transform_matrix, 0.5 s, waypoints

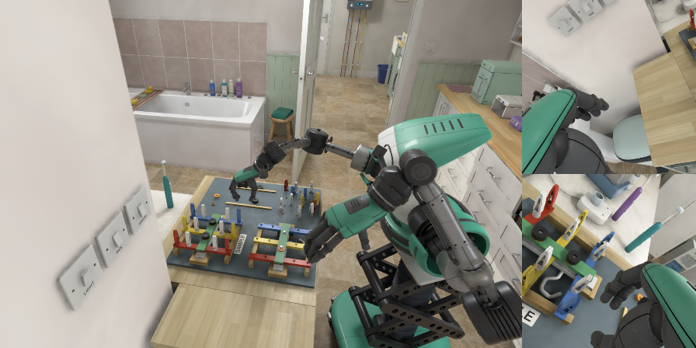R 644 -146 138, 1 -1 -100, 96 -28 1, 35, tips 15 22 124, 23 72 125, 6 71 125, -10 40 66, -21 39 60. L 472 346 365, 0 0 -100, -100 0 0, 96, tips 15 12 123, 21 -106 124, 4 -106 125, -13 -107 122, -28 -104 102. Base. Camera 671 795 831, -8 -84 -53, -100 9 1
right matrix: 0.282 0.959 0.008 0.644 0.959 -0.282 -0.013 -0.146 -0.010 0.011 -1.000 0.138; gripper: 0.035; thumb: 0.015 0.022 0.124; index: 0.023 0.072 0.125; middle: 0.006 0.071 0.125; ring: -0.010 0.040 0.066; little: -0.021 0.039 0.060
left matrix: 0.000 -1.000 0.004 0.472 -1.000 0.000 -0.002 0.346 0.002 -0.004 -1.000 0.365; gripper: 0.096; thumb: 0.015 0.012 0.123; index: 0.021 -0.106 0.124; middle: 0.004 -0.106 0.125; ring: -0.013 -0.107 0.122; little: -0.028 -0.104 0.102
base: 0.000 0.000 0.000

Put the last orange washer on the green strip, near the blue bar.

right matrix: 0.280 0.960 0.008 0.728 0.960 -0.280 -0.003 -0.281 0.000 0.008 -1.000 0.121; gripper: 0.034; thumb: 0.015 0.021 0.124; index: 0.023 0.071 0.125; middle: 0.006 0.072 0.125
left matrix: 0.000 -1.000 0.003 0.472 -1.000 0.000 -0.002 0.346 0.002 -0.003 -1.000 0.365
